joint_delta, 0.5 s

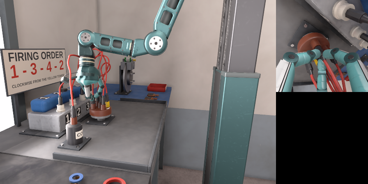R joints -13 13 86 13 -99 96, 451 40 920, 7 -45 -89, 14 -88 46, 8, tips 0 -12 151, 10 6 150, -12 7 150. Torso joints 836. Base. Camera 98 814 1130, 19 -96 -22, -98 -19 2

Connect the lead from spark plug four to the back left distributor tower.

R501498517506482503492t500503499i497498499m507497498 B500500500
